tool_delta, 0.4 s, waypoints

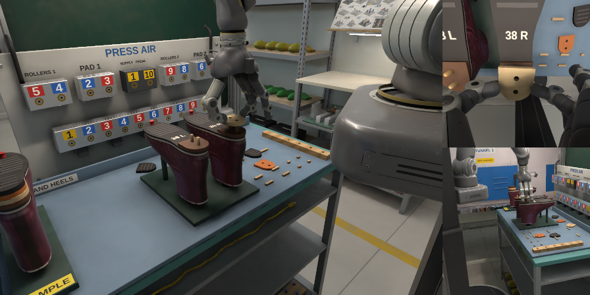R 28 240 689, 1 100 0, 79 -1 61, 46, tips 0 -36 160, 30 95 176, 0 33 162, -30 95 176. Base. Camera 479, -1 42 91, 100 2 0

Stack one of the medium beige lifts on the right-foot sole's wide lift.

R500501511500499499485t500518492i500500500m500471486r500500500
